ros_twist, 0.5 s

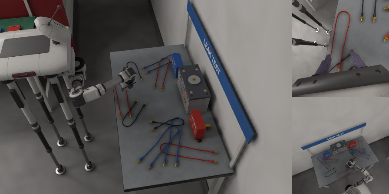R 568 -128 182, -14 32 -94, 91 42 0, 59. Base. Camera 518 -1439 1621, 9 64 -76, 99 -16 -2

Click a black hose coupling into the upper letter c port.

twist: {linear: {x: 0.021, y: -0.043, z: -0.075}, angular: {x: 0.30, y: 0.04, z: -0.93}}
gripper: {position: 0.044}
cmd_vel: {linear: {x: 0.000, y: 0.000}, angular: {z: 0.000}}
